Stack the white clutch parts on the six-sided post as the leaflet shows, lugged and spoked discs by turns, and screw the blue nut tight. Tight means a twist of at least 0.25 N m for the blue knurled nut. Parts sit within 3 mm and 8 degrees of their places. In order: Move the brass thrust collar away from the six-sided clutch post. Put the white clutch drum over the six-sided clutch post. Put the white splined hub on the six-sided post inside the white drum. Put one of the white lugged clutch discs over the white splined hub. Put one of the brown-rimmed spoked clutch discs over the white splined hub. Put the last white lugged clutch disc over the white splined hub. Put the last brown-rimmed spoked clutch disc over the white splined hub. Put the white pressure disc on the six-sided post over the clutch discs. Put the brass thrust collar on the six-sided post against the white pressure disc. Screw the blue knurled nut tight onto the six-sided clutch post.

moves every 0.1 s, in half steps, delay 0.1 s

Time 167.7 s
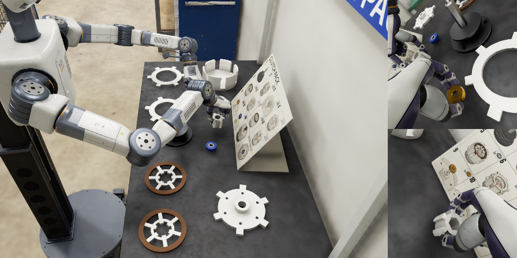C542 R528719509500600500581500558039t515520624i524576625m507572625r490543557l478542551e465677424 L501721549500600500477500597031t515476624i524431625m506430625r490457556l478458551e423674603

Rt501511498i499492499 L531550531501492499500t502479494i498510498m500511496
Rt501510499m500498500 L512538513501496499500
Rt501509499i499493499 L503524503
Rt501508499m500499500 L500514500t501485496i499507498m500508497
Ri500494499 L499504499t500495499i500502499m500503499
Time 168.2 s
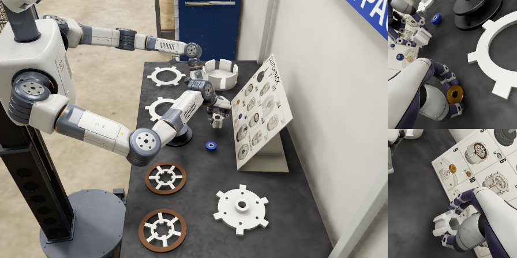C542 R528719509500600500581500558040t515520624i523576625m507572625r490543556l478542551e465677424 L507731555500600500471500596031t515476624i523431625m506430625r490457556l478458551e425677599

Rt501507499r500500501 L499500499t500501500i500499500m500499500
Rt501506499i500495499m499500500l501499501 Lt500503500i500497500m500497500
Rr500499502l501499502 Lt500504500i500495500m500495500
Rt501505499 L500498500t500511500i500488500m500489500r500502503l500501504
Rt501507499i499494500m500499500 Li500491500m500491500r500501503l500501503
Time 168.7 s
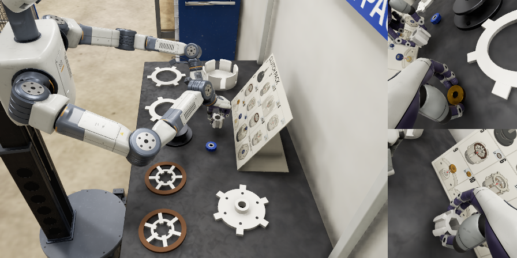C542 R528719509500600500581500558040t515519624i524576625m506573625r490542558l478541552e465677424 L507731555500600500471500596039t515480624i524426625m506426625r490457556l478458551e425678598

Rt501508499i499493500 Lt500506500m500495500r500502506l501502506
Rt501509498i499492499m501498499r500501499l500500499 Lr500501503l500500503
Rt501508499i499493499r500501498 L500498500r500500502l500500503
Rt501507499i499494499m500499500 L500490500r500500502l500500502
L500474503500498500500e497484511
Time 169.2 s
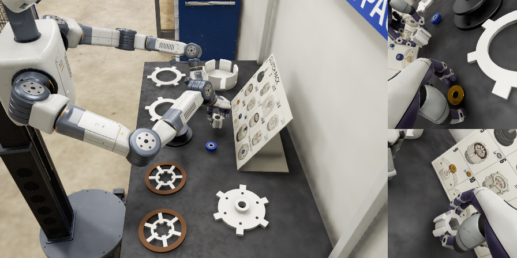C542 R528719509500600500581500558040t515519624i524576626m507572625r490543557l478541552e465677424 L507731555500600500471500596055t515488624i524419625m506418625r490459562l478460557e425677598

Rr500500501 L502446517496482496500r500500502e480478532
L503420535490464490500r500500502l501500501e457476554
Ri499495499l501500501 L505412558488446484500r500500502e438476566
Rt501506499 L508418577484432480500e422476569
L512430584482424478500r500501501l500501501
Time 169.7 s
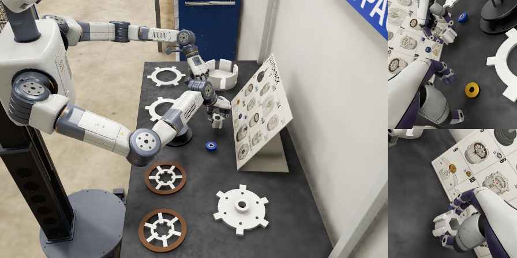C542 R528719509500600500581500558040t515519624i524576626m506573625r490543558l479541552e465677424 L508714563509600496446509584055t515488624i524418625m506419625r490459565l479460559e418673608

Rt501507499i499494499r500499500 L514442585481424477500r500501501
Rt501508499 L516454586482426478500
Ri499493499 L518466593482426478500
Rr500501499 L522490594484432480500
R500500500l500500499 L521514590487442482500
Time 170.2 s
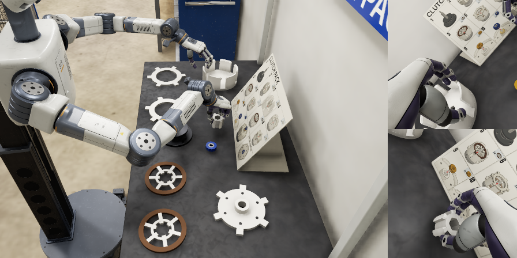C542 R528719509500600500581500558040t515519624i523576625m506573625r490542558l479541553e465677424 L513702586532594494411533530055t515488624i524418625m506419625r490460566l478461560e399668620

L516530561491460487500
L507534531496476493500
L502524509499490499500
L501510501500496500500
hold
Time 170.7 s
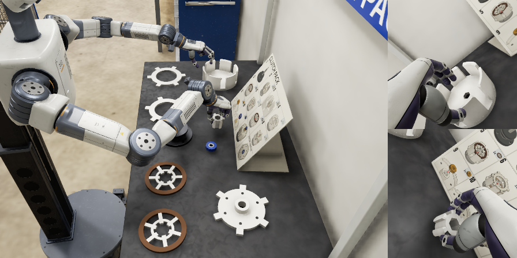C542 R528719509500600500581500558040t515519624i523576625m506573625r490543557l479541552e465677424 L516707597541591498409541505055t515488624i524418625m506419625r490460566l478461560e395673620

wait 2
Lt500503501i500497501m500499500r500500501
Lt500510501i499489502m499492501r500502512l501501504
Lt500518500i498484501m499484501r498488541l501499526
Lt501520498i498481498m498479500r495457554l497476546
Lt501515498i498487497m498483499r497432540l492441539
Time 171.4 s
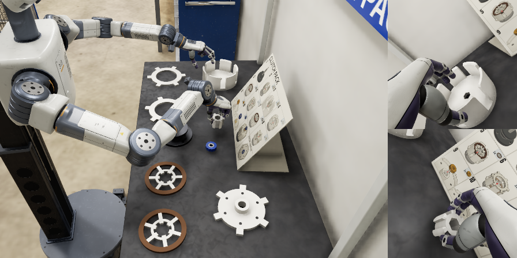C542 R528719509500600500581500558040t515519624i523576625m506573625r490543557l479541552e465677424 L517707597541591498409541505073t514497625i523407627m506411626r490462582l480463567e395673620

Ll492438517
Lr502476500l496462499
Li500499500r501492498l500486495
Lt500495501i500508501m500505499r500503499l501508503
L500502500t500484502i500516502m500512500r500510499
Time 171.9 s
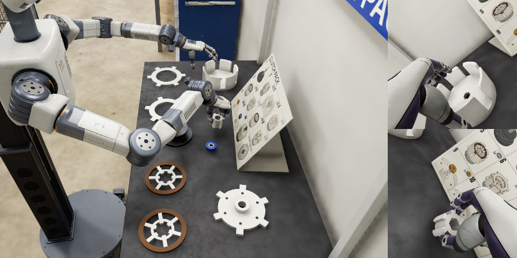C542 R528719509500600500581500558040t515519624i523576625m506573625r490543557l479541552e465677424 L517707597541591498409541505096t515512623i521394624m504394625r488397622l472400605e395673620

Lt500484501m500512500
L499504499t499488500i500511500m500513500r500512500l500511502
L499504499500498500500t499491499i500509499m500512500r500513500l500515501
L500504500t500488500i500509500m500512500r500513500l500513500
L500504500t500487500i500511500m500512500r500512500l500511500
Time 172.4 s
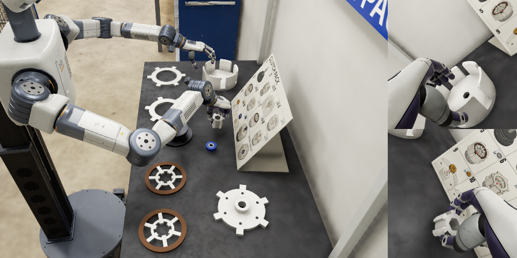C542 R528719509500600500581500558040t515519624i523576625m506573625r490543557l479541552e465677424 L516708597541591498409541505066t515494624i521414626m504412625r487412621l472418610e395674620

L499504501t500488500i500512500m500512500r500512500l500505500
L499504501t500490500i500511500m500512500r500510500l500503500
L500504500t500498500i500506500m500505500r500505500
L500504500t500497500i500503500m500504500r500503500
Li500502500m500501500r500501500
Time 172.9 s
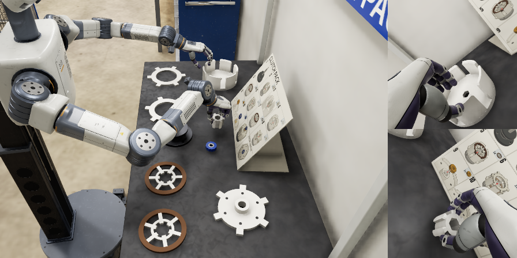C542 R528719509500600500581500558040t515519624i523576625m506573625r490543557l479541552e465677424 L516709597541591499409541504034t515478624i521430626m504429625r487429621l472428609e395674620

L500504500t501492498i500505499m500503499
L500510500t500497500i500502500m500501500
L500518500t500500501i500499500
L500536500t500503501
L500554500
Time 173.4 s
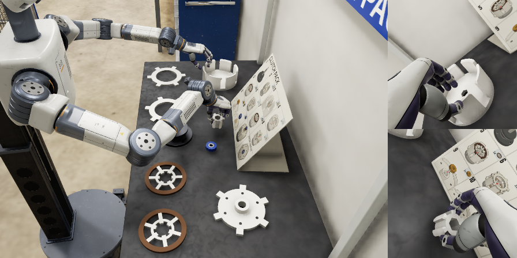C542 R528719509500600500581500558040t515519624i523576625m506573625r490543557l479541552e465677424 L516711597541591499409541504028t515474624i521433625m504431625r487430621l472428609e395675619

L500564500
L500560500
L499552501
L500538500t500494500i500505500m500505500r500505500l500505500
L500520500
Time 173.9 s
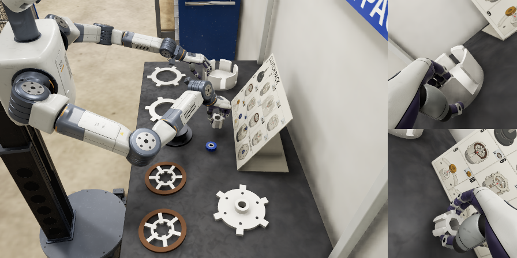C542 R528719509500600500581500558040t515519624i523576625m506573625r490543557l479541552e465677424 L516725597541591498409541504031t515476625i521431625m504431625r487430621l472428609e395681616

L500508500i500505500m500505500r500505500l500505500
L500502500t500495500i500506500m500505500r500505500l500505500
Lt500496500i500505500m500505500r500505500l500505500
Lt500495500i500501500m500505500r500505500l501505500
Lt500495500i500499500m500505500r500505500l501505500
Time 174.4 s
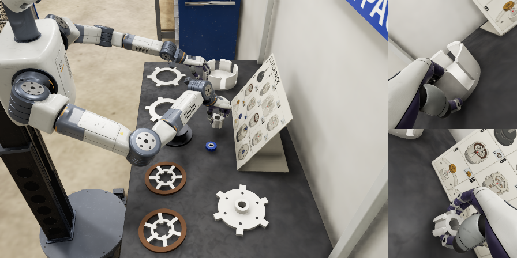C542 R528719509500600500581500558040t515519624i523576625m506573625r490543557l479541552e465677424 L517728597541591499409541504014t515468625i521438626m504439625r487439622l472437609e395682616

Lt499500500m500505500r500505500l500505500
Rt500507499i500494499 Lm500505500r500505500l500505500
Lm500505500r500505500l500500499
Lt500497499i500502499m500500499r500503500l501501500
L499494499500502500500t502482494i500510497m500503498r500502499
